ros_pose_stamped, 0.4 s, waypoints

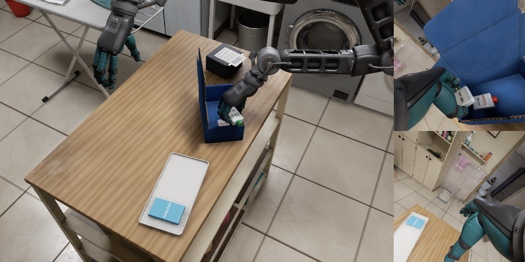R 466 -147 1257, 0 0 -100, 100 0 0, 96, tips 15 -12 123, 21 106 124, 4 106 125, -13 107 122. L 203 49 962, -2 -1 -100, -82 58 1, 40, tips 15 -19 124, 21 -74 125, 4 -74 125, -13 -73 122. Base. Camera 983 370 1837, -56 -33 -76, -49 87 -1
right_pose: {position: {x: 0.4657, y: -0.1475, z: 1.2574}, orientation: {x: -0.707, y: -0.707, z: 0.000, w: 0.000}}
right_gripper: {position: 0.0960}
right_thumb: {thumb_x: 0.0149, thumb_y: -0.0120, thumb_z: 0.1231}
right_index: {index_x: 0.0211, index_y: 0.1056, index_z: 0.1242}
right_middle: {middle_x: 0.0039, middle_y: 0.1063, middle_z: 0.1253}
right_ring: {ring_x: -0.0126, ring_y: 0.1067, ring_z: 0.1216}
left_pose: {position: {x: 0.2032, y: 0.0491, z: 0.9621}, orientation: {x: 0.460, y: -0.888, z: -0.001, w: 0.010}}
left_gripper: {position: 0.0396}
left_thumb: {thumb_x: 0.0147, thumb_y: -0.0195, thumb_z: 0.1245}
left_index: {index_x: 0.0211, index_y: -0.0740, index_z: 0.1253}
left_middle: {middle_x: 0.0037, middle_y: -0.0741, middle_z: 0.1247}
left_ring: {ring_x: -0.0129, ring_y: -0.0734, ring_z: 0.1216}
base: {forward: 0.0000, left: 0.0000, turn_left: 0.000}

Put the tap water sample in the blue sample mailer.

right_pose: {position: {x: 0.4658, y: -0.1475, z: 1.2576}, orientation: {x: -0.707, y: -0.707, z: 0.000, w: 0.000}}
left_pose: {position: {x: 0.0941, y: -0.0442, z: 0.9508}, orientation: {x: 0.309, y: -0.951, z: 0.006, w: 0.004}}
left_gripper: {position: 0.0247}
left_thumb: {thumb_x: 0.0146, thumb_y: -0.0338, thumb_z: 0.1220}
left_index: {index_x: 0.0209, index_y: -0.0651, index_z: 0.1233}
left_middle: {middle_x: 0.0038, middle_y: -0.0701, middle_z: 0.1238}
left_ring: {ring_x: -0.0127, ring_y: -0.0717, ring_z: 0.1210}
